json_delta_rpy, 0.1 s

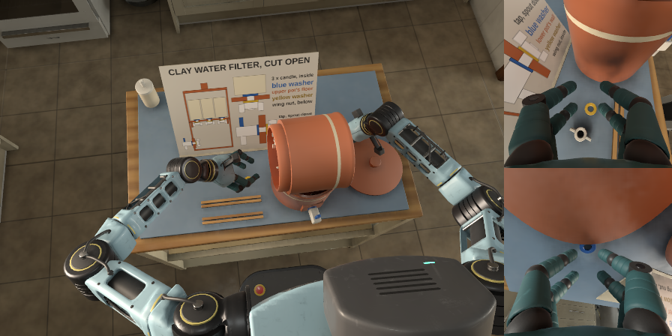R 561 -198 866, 28 13 -95, -43 90 0, 28, tips 19 -22 131, 19 22 131, -19 22 131, -19 -22 131. L 456 127 907, 13 -73 -67, -99 -17 0, 31, tips 19 24 131, 19 -24 131, -19 -24 131, -19 24 131. Base. Camera 116 150 1941, 32 -3 -95, -11 -99 0

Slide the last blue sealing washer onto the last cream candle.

{"right": {"position": {"x": -0.2, "y": 0.4, "z": -2.3}}, "left": {"grip": 0.27}}
